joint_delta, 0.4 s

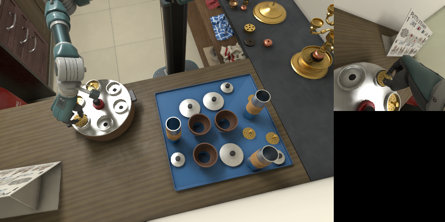R joints 93 96 -95 96 -122 73 -122, 412 -608 133, -12 -1 -99, 57 -82 -6, 3, tips 17 32 124, 17 53 124, 7 45 63, -10 43 56, -22 42 51. Torso joints 651. Base. Camera 825 -374 811, -41 12 -90, 37 93 -5

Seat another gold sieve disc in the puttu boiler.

R494502492477523480483497t500519494i502488495m500499501r500500500l501500500 B500500500
